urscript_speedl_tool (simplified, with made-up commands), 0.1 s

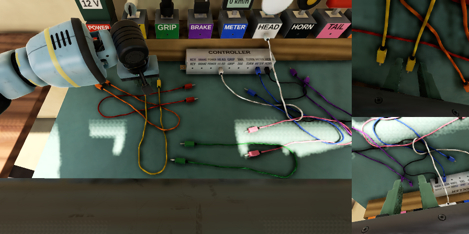R 411 260 243, 0 95 32, -100 0 0, 27. L -111 434 387, -4 95 31, -99 1 -16, 27. Base. Head 0 60. Camera 460, 0 87 50, 100 0 0

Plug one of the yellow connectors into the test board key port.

right: speedl(in_tool([0.000, 0.000, 0.000, 0.00, 0.00, 0.00]), a=5)
right: rq_move(192)
left: speedl(in_tool([0.007, 0.007, 0.033, 0.00, 0.00, 0.00]), a=5)
left: rq_move(192)
set_base([0.000, 0.000, 0.00])
set_head([0.00, 0.00])
